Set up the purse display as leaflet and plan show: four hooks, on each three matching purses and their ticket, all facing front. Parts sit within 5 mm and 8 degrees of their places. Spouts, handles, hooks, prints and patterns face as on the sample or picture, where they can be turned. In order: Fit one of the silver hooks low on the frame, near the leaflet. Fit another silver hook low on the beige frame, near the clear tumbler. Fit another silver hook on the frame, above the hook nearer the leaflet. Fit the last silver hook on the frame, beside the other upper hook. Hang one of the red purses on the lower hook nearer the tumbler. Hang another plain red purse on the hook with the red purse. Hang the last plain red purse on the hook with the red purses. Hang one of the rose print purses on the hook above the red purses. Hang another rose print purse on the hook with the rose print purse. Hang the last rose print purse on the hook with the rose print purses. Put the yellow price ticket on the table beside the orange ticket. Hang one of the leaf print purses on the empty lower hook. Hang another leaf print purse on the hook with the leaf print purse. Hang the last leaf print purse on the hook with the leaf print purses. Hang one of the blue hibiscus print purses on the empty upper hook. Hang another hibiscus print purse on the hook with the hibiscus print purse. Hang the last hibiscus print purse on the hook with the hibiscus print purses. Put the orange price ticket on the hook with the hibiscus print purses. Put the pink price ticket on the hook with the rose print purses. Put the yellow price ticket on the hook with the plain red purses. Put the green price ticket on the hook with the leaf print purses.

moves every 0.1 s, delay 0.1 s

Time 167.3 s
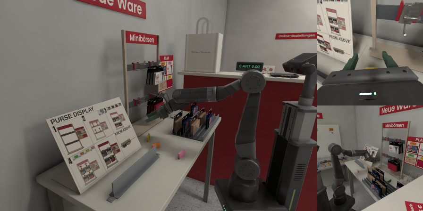C517 R484598508413550505506500600074e609531461

R500480499e499480500
R500479500e500480500
R501479500e500480500
R501480500e500480500
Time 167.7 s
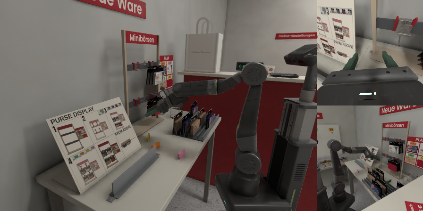C517 R484589508413550505506500600074e609523461

R500480499e499480500
R500480499e499480500
R500480499e499480500
R501479500e500480500
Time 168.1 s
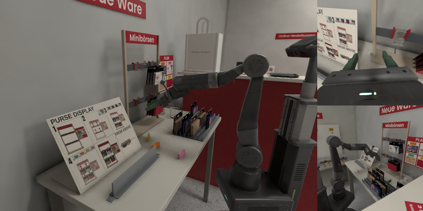C517 R484580508413550505506500600074e609514461

R501479500e500480500
R501480500e500480500
R500481499e499480500
R500479499e500480500
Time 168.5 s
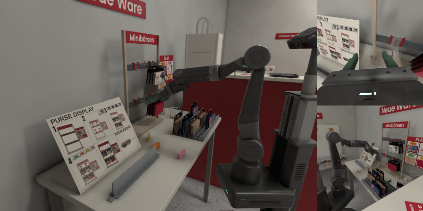C517 R484571508413550505506500600074e609505461

R500479499e500480500
R501479500e500480500
R501481500e499480500
R501480500e500480500
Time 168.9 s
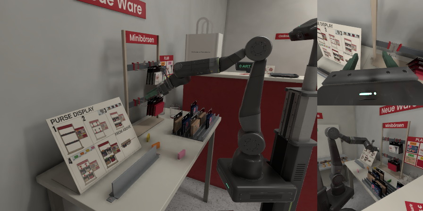C517 R484563508413550505506500600074e609496461

R500480499e500480500
R500479499e500480500
R500479499e500480500
R501479500e500480500
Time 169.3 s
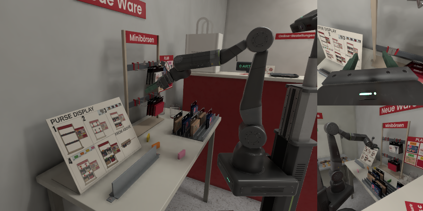C517 R484554508413550505506500600074e609487461

R501480500e500480500
R501480499e500480500
R500480499e499480500
R500479499e499480500
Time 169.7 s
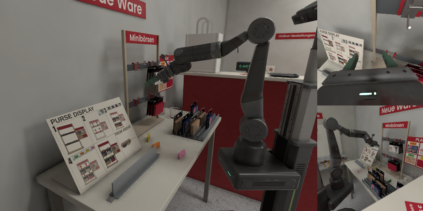C517 R484545508413550505506500600074e609478461

R500480500e499480500
R501483500e499480501
R501487500e498481501
R501490499e498486501
